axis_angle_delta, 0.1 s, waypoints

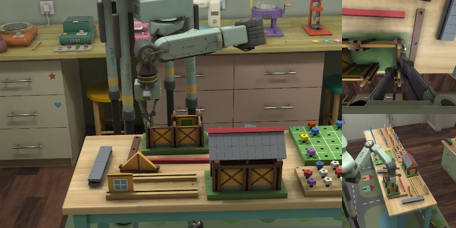R 510 -185 89, 0 -1 -100, -37 -93 1, 5. Base. Camera 2012 -675 831, -85 32 -41, 37 93 -3

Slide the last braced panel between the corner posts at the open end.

position: 0.0 0.0 -0.3; rotation: -0.41 -0.89 -0.20 0.2; gripper: 0.0
base: 0.0 0.0 0.0
